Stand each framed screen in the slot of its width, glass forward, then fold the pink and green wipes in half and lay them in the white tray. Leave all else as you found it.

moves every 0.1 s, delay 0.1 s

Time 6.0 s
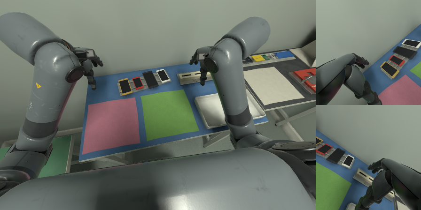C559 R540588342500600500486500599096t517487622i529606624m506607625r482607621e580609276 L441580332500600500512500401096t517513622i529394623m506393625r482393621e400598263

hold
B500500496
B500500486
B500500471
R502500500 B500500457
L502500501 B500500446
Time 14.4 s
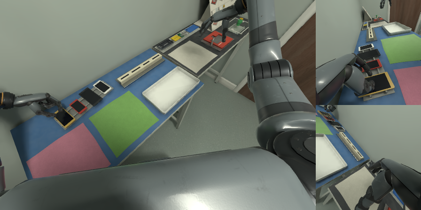C559 R569588404500600500410500543096t517487622i529606623m506607625r482607621e582566313 L383620313533592477452496412005t518470622i525440622m506456566r487459559e391598227

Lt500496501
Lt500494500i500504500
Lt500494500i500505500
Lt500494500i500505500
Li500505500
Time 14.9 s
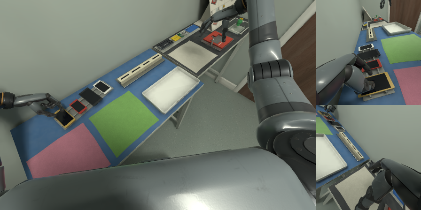C559 R569588404500600500410500543096t517487622i529606623m506607625r482607621e582566313 L383620313533592477452496412006t517470624i525438625m506456575r487460566e391598227

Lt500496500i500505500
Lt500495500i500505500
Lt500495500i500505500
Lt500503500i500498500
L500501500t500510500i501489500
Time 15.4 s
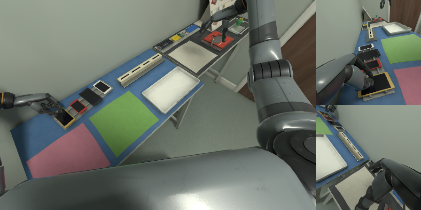C559 R569588404500600500410500543096t517487622i529606623m506607625r482607621e582566313 L383620313533592477452496412000t517463624i524445625m506456575r487460566e391598227

Lt500516500i502483500
L499502500t500518500i502481500
L499502500t500518500i502482500
L499503500500500501500t500517500i502483500
L499503499501500501500i501489500
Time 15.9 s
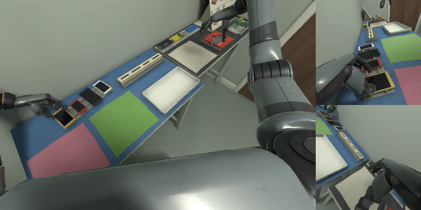C559 R569588404500600500410500543096t517487622i529606623m506607625r482607621e582566313 L383621313533592477452496412025t517482624i526425625m506456575r487460566e391599227

L499503499
L499502500
L499502500500500501500
L499502500
L499502500
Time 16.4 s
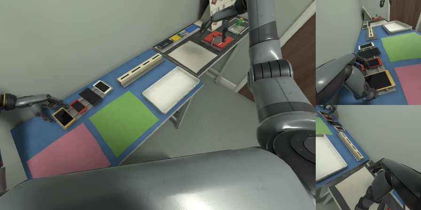C559 R569588404500600500410500543096t517487622i529606623m506607625r482607621e582566313 L383623313532592478452496412042t517493624i527414625m506456575r487460566e391599226

L499502500501500501500
hold
L500501500
L500501500
hold
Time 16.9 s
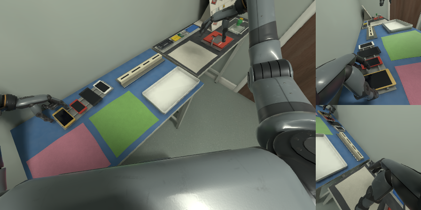C559 R569588404500600500410500543096t517487622i529606623m506607625r482607621e582566313 L382624313531593479452496412042t517493624i527414625m506456575r487460566e391599226

hold
L500505499
L500509498
L500510498
L500509500
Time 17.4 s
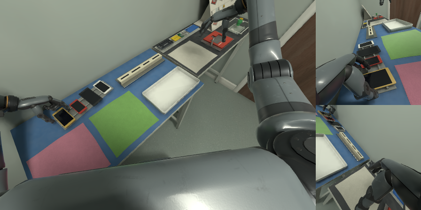C559 R569588404500600500410500543096t517487622i529606623m506607625r482607621e582566313 L382626313531593479452496412042t517493624i527414625m506456575r487460566e392599225

L500509500
L500508500
L500505500
hold
hold
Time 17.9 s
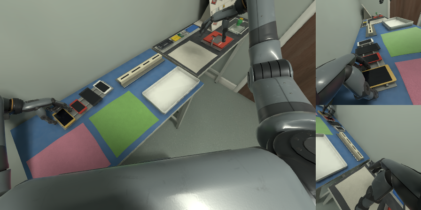C559 R569588404500600500410500543096t517487622i529606623m506607625r482607621e582566313 L382630313531593479452497412042t517493624i527414625m506456575r487460566e393600225

hold
L500500499t500497500i500504500
L500499499
L500499500
Lt500498500i500505500
L500499500i500505500
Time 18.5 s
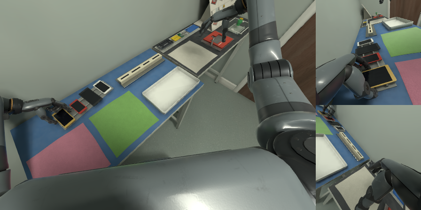C559 R569588404500600500410500543096t517487622i529606623m506607625r482607621e582566313 L382629313531593479452496412037t517491624i527418625m506456575r487460566e393600225

Lt500498500i500505500
Lt500502500i500501500
Lt500495499i499506499m500500499r500500499
Lt500488499i499511498m500500497r500500497
L500498500t501484499i499515498
L500491500i499514498m500500497r500500497
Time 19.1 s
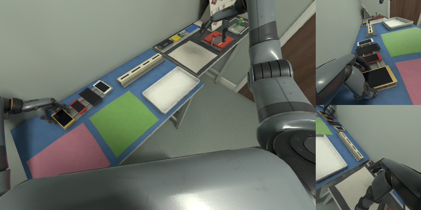C559 R569588404500600500410500543096t517487622i529606623m506607625r482607621e582566313 L382629313531593479452496412034t516490623i526422625m506456574r487460565e393600225

L500483500t503483498i499516497m500500497r500500497
L500479500m500500497
L500480500m500500497r500500497
L501488500500500499500m500500497r500500497
hold
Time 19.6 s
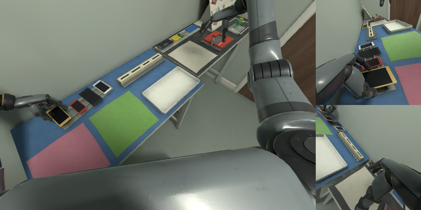C559 R569588404500600500410500543096t517487622i529606623m506607625r482607621e582566313 L382621313531593479452496412033t516489623i526423625m506456569r487460561e391598226

Lm500500497r500499498
hold
L502500501
L513497510503501503500m500499498r500499499
L526495520506501507500
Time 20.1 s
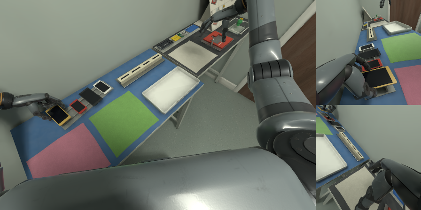C559 R569588404500600500410500543096t517487622i529606623m506607625r482607621e582566313 L383620313531593480452497412033t516489623i526423625m506456565r487459558e391598226

L538493528508501510500
L546492533510501511500
L549491535511501512500
L549491536511501512500e508508518
L549492536511502512500e509507523
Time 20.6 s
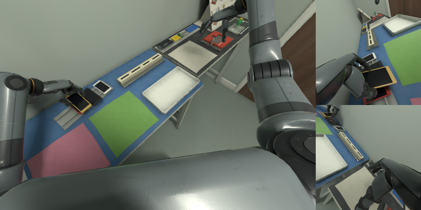C559 R569588404500600500410500543096t517487622i529606623m506607625r482607621e582566313 L405616331511599495450502413033t516489623i526423625m506455564r487458557e394602230

L549492536511502512500
L549492535511501512500
L548492535511501511500
L548492536511501511500
L549493536511501512500
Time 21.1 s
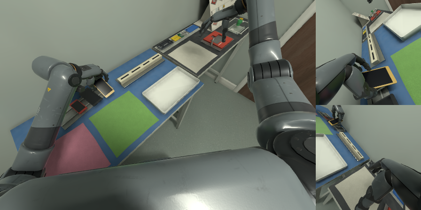C559 R569588404500600500410500543096t517487622i529606623m506607625r482607621e582566313 L431612351490598515447507415033t516489623i526423625m506455564r487458557e398604245

L549493536511501512500
L549493535511502512500
L548493536511502512500
L548494536511501512500
L548494536511501512500
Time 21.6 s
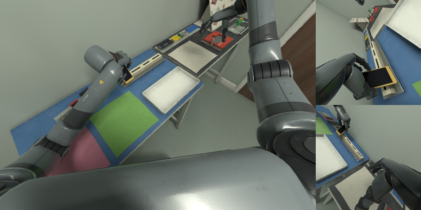C559 R569588404500600500410500543096t517487622i529606623m506607625r482607621e582566313 L457607371469589534443511419033t516489623i526423625m506455564r487458557e409603266

L548494536511501512500t504483499i499517497r500499499
L548493536511502512500
L548494536511502512500
L547494536511501512500
L547494536510502512500e536471532
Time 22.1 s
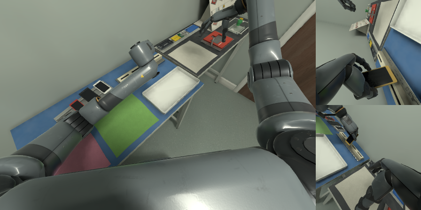C559 R569588404500600500410500543096t517487622i529606623m506607625r482607621e582566313 L483603391452571551439514422034t517489624i526423625m506455564r486457556e428596286

L547494537510502512500e538466530
L541495537511501512500e545469522
L520500534511502512500e534477514
L499506531510502511500
L488512522507501508500
